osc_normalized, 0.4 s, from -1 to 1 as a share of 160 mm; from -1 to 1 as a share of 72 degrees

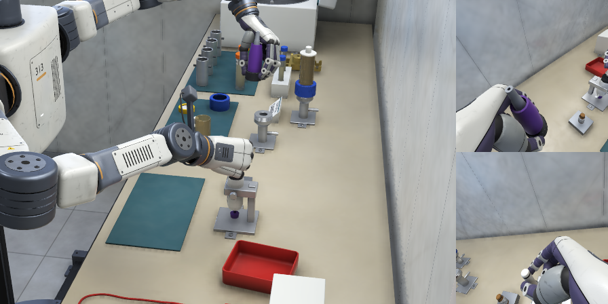R 552 -49 176, -1 83 -55, 100 0 -2, 4, tips 15 32 124, 16 57 125, 7 44 68, -10 41 61, -21 40 55. L 550 255 236, -13 -39 -91, -94 34 -1, 31, tips 14 -23 124, 24 -70 125, 6 -70 125, -10 -43 55, -22 -42 50. Camera 712 -1379 897, -12 87 -47, 99 15 2

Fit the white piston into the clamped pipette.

[0.002, 0.001, -0.043, 0.000, 0.000, 0.000, 1.00, 0.006, -0.002, 0.002, 0.000, 0.000, 0.000, 0.000, 0.000, 0.000, 0.000, 0.000, 0.000, 0.000, 0.000, 0.000, 0.000, 0.000, 0.000, 0.000, 0.000, 0.000, 0.66, 0.000, 0.000, 0.000, 0.000, 0.000, 0.000, 0.000, 0.000, 0.000, 0.000, 0.000, 0.000, 0.000, 0.000, 0.000]
